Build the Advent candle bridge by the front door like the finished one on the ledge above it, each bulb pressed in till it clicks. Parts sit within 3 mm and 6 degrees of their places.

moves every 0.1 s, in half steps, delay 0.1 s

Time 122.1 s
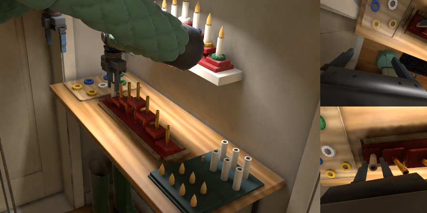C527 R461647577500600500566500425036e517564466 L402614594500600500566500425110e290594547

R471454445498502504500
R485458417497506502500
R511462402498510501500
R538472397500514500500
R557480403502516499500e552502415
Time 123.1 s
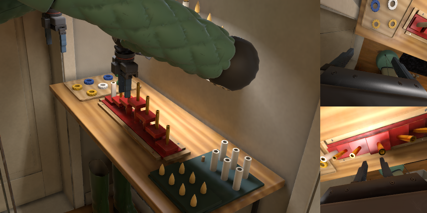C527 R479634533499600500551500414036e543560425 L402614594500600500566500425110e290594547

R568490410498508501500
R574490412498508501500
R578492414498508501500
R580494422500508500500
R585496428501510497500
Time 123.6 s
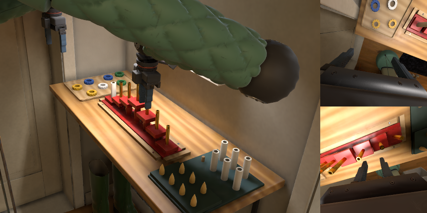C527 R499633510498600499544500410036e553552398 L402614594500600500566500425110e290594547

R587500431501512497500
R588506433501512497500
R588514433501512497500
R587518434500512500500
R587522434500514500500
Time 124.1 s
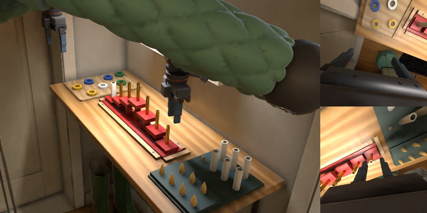C527 R523635492500600500534500406036e556545375 L402614593500600500566500425110e290594547

R587522434500514500500
R585520435500512500500
R584522438499512498500
R576524443499512498500
R561522454500510500500
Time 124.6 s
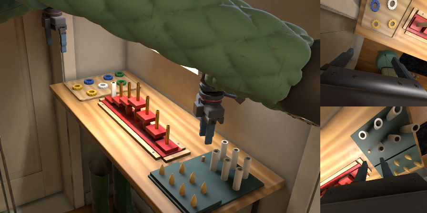C527 R546642476500600500522500402036e555540358 L402614593499600500566500425110e290594547

R536518470
R510512490
hold
hold
hold
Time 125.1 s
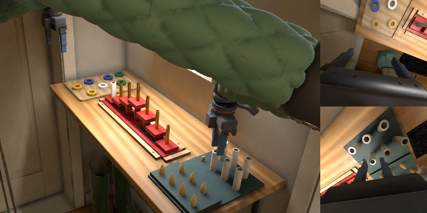C527 R551646472500600500520500402036e554539356 L403614593499600500566500425110e290594547

hold
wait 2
R497498502
R495498503
hold
R496496500
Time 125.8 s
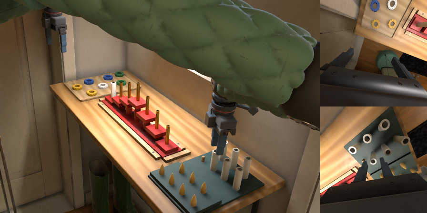C527 R551646472500600500520500402036e554540356 L403614593499600500566500425110e290594547

hold
hold
R497512499
R497526499
R497534499
R497534499
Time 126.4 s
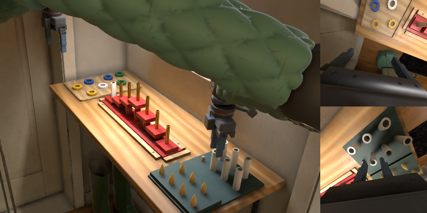C527 R551650472500600500520500402036e554542358 L402614593499600500566500425110e290594547

R497524499
R497514499
hold
R497500499
R499498498502500499482
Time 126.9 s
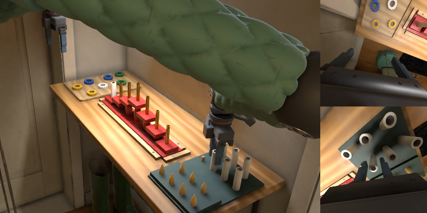C527 R550655472500600500520500402036e553544359 L402614593499600500566500425110e290594547

Re503500514
R498496501
hold
R496494498
R498480497
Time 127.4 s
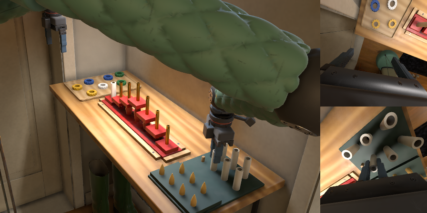C527 R551655473500600501520501402019e554543359 L402614593499600500566500425110e290594547

R499462498
R497446499
R494434501
R476430511
R459438521
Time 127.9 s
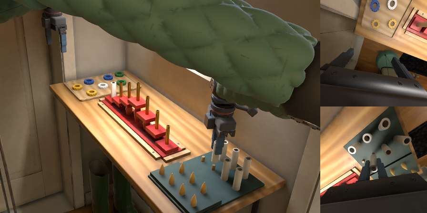C527 R550643473500600501520501402019e555538356 L402614593499600500566500425110e290594547

R439444535
R430448543
R422452549
R414454556
R415458560e505520578
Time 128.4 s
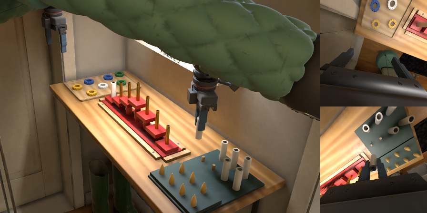C527 R533629484500600501520501402019e556540365 L402614593499600500566500425110e290594547

R416460562e504520583
R417462564e501522590
R414464568
R418468570
R421470571
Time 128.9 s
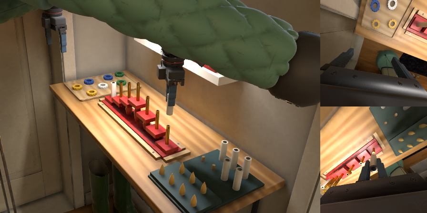C527 R511620501500600500520500402019e556545387 L402614594499600500566500425110e290594547

R421472575
R422476577
R426482577
R428484583501500502500
R436490585
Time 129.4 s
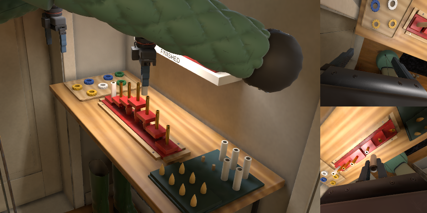C527 R490614522500600500520500402019e550551415 L402614594499600500566500425110e290594547

R441496589
R447506593500500500500
R454512593
R459520593
R466524589502500499500
